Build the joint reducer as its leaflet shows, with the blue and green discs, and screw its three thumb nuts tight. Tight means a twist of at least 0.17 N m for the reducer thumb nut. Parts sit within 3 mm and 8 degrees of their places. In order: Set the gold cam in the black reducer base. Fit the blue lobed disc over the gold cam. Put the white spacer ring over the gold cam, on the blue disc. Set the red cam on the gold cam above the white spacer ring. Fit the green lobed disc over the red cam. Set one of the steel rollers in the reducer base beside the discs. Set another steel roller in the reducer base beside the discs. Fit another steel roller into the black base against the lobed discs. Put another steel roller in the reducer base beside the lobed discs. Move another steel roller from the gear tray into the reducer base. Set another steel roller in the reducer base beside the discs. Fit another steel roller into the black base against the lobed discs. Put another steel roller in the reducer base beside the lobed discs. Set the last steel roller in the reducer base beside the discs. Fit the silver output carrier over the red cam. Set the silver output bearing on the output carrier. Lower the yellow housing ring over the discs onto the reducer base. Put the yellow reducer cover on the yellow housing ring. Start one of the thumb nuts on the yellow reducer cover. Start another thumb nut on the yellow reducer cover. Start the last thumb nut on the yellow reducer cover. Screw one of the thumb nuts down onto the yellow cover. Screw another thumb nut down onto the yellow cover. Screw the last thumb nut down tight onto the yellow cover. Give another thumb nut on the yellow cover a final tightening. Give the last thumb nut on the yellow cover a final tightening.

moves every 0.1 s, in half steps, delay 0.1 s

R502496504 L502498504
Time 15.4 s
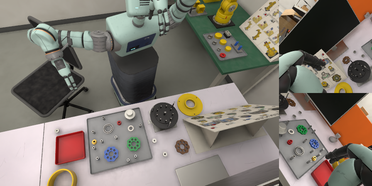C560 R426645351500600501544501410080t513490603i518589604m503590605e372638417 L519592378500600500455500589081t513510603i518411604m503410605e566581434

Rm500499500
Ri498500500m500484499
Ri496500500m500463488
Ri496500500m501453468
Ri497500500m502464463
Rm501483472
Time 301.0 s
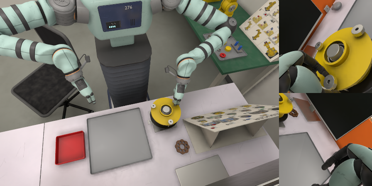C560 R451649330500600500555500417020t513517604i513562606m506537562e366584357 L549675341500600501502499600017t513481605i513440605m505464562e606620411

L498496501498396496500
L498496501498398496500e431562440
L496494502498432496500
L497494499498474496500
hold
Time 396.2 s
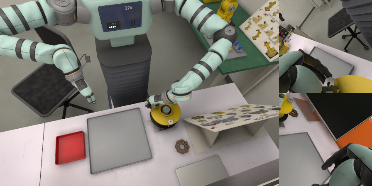C560 R451649330500600500555500417020t513517604i513562606m506537562e366584357 L521675334499600500600501494016t515475604i517447605m503447605e591606379

L497496503499536498500
L497496503499578498500
L496496502500568500500
Lt494477491i500513496
L497496503500508500500
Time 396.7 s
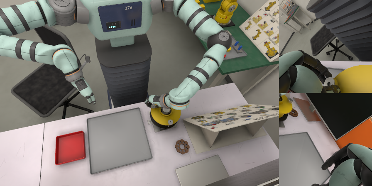C560 R451649329500600500555500417020t513517604i513562606m506537562e366584357 L521676334499600500590501456016t518476604i517447605m504448604e585609375

hold
hold
L497496503499546498500t491477490e462498473
L497496503499584498500
L496496502500562500500
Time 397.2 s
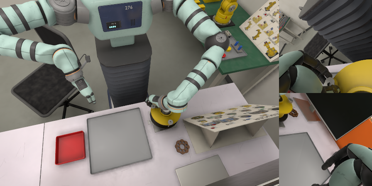C560 R451648330500600500555500417020t513517604i513562606m506537562e366584357 L522675334499600500577500436016t517476604i517447605m503448605e581609372

L494496502500524500500t490477490
hold
hold
L498496505499548498500t496476491m500504498
L498496505499586498500
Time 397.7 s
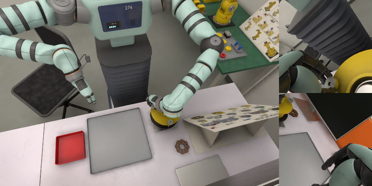C560 R451649329500600500555500417020t513517604i513562606m506537562e366584357 L522675333499600500561501420017t511477604i517447605m503448604e575609369

L494496502499562498500
L493496503501524497500
hold
Lt491477491m501506498
Lt496483495i500509497m501504499
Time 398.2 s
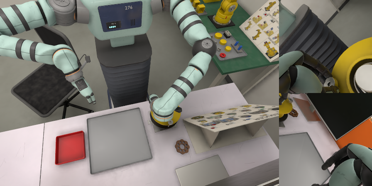C560 R451649329500600500555500417020t513517604i513562606m506537562e366584357 L522675333499600501528501404016t515476604i517447605m503448604e567609364

Lt497494498i500503499m500501499
L495496504499500498500t500501500i500499500m500499500
Li500498500m500498500
L497498503500498500500t498501500i500498500m500497500
L499498503500494500500t498501500i500497500m500497500
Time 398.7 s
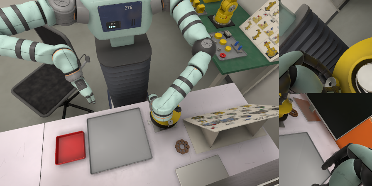C560 R451649329500600500555500417020t513517604i513562606m506537562e366584357 L521675334500600501529501404020t518479605i517446605m503447604e567609364

L502498504499484498500t497503499i500495500m500495500
L502498504499450498500t495502499m500495500e535498516
L503498503498416501500t494502500i500497500m500496501
L505498502498402501500t495501500
L507496501500406500500t498499500
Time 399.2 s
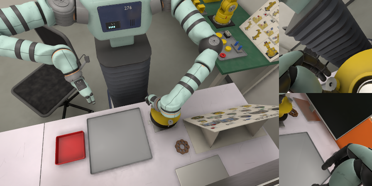C560 R451649329500600500555500417020t513517604i513562606m506537562e366584357 L521675334500600500569500427030t513483604i517441605m503441605e575609368

L505496502501440502500t501499500e540496529
hold
hold
hold
hold
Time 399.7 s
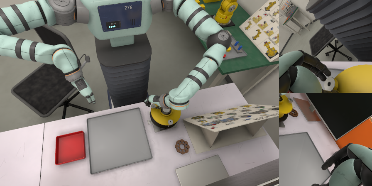C560 R451649329500600500555500417020t513517604i513562606m506537562e366584357 L521675334500600500590500456029t513482604i517440605m503440605e584608374

hold
hold
L503498503
hold
hold
